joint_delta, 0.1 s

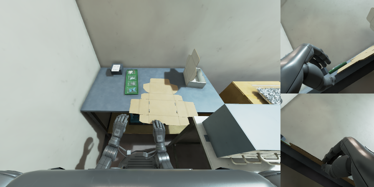R joints -25 -5 -10 81 -2 50 -8, 342 -99 7, 94 8 -34, 34 4 94, 0, tips 15 39 124, 19 52 125, 4 52 124, -13 51 122, -28 50 109. L joints -25 4 -13 93 -5 33 3, 357 98 28, 86 -25 -44, -42 12 -90, 31, tips 15 -24 124, 21 -70 125, 4 -70 125, -12 -71 122, -28 -73 109. Torso joints 396. Base. Head 0 50. Camera 64 0 664, 64 0 -76, 0 -100 0

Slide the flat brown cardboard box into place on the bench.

R497539481510524493509500t504531484i500482492m501494497r501494497l501501500 L517469492448492550477499t500500500i500501500m500500500r500501500l500500500 B500500500
